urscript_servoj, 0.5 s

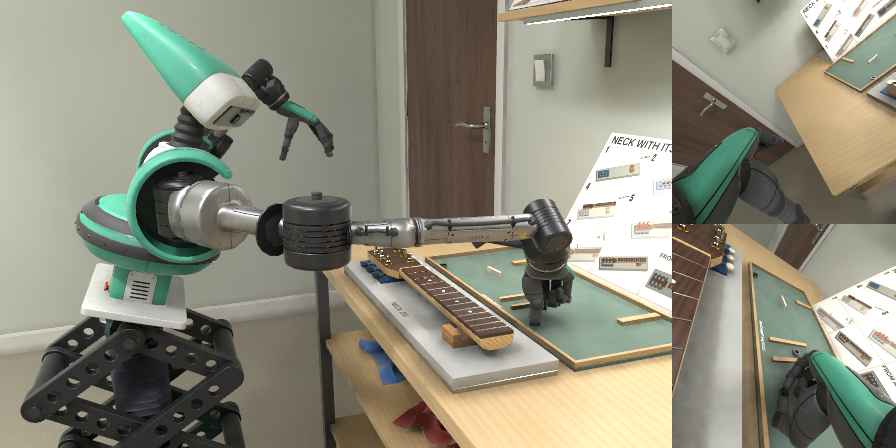R joints 108 60 -93 56 125 -70 -66, 639 -422 1, 0 0 -100, 57 82 0, 3, tips 17 34 105, 18 59 107, 7 43 71, -10 40 62, -21 39 56. L joints 111 75 -45 136 92 -104 58, 403 230 224, 0 0 -100, -100 0 0, 96, tips 15 12 123, 21 -106 124, 4 -106 125, -13 -107 122, -28 -104 102. Torso joints 114. Base. Camera 88 -1277 432, 24 94 -25, 97 -26 -5
servoj([1.8819, 1.0556, -1.6216, 0.9771, 2.1841, -1.2233, -1.1577]) # right
rq_move(248) # right
set_thumb([0.017, 0.034, 0.105]) # right
set_index([0.018, 0.059, 0.107]) # right
set_middle([0.007, 0.043, 0.071]) # right
set_ring([-0.010, 0.040, 0.062]) # right
set_little([-0.021, 0.039, 0.056]) # right
servoj([1.9397, 1.3135, -0.7940, 2.3743, 1.6135, -1.8151, 1.0093]) # left
rq_move(0) # left
set_thumb([0.015, 0.012, 0.123]) # left
set_index([0.021, -0.106, 0.124]) # left
set_middle([0.004, -0.106, 0.125]) # left
set_ring([-0.013, -0.107, 0.122]) # left
set_little([-0.028, -0.104, 0.102]) # left
set_torso([0.114])
set_base([0.000, 0.000, 0.0000])

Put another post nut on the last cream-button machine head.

servoj([1.9250, 1.0617, -1.6046, 0.9886, 2.1580, -1.2679, -1.1199]) # right
rq_move(255) # right
set_thumb([0.017, 0.035, 0.105]) # right
set_index([0.019, 0.055, 0.106]) # right
set_middle([0.007, 0.044, 0.066]) # right
set_ring([-0.010, 0.041, 0.058]) # right
set_little([-0.021, 0.040, 0.053]) # right
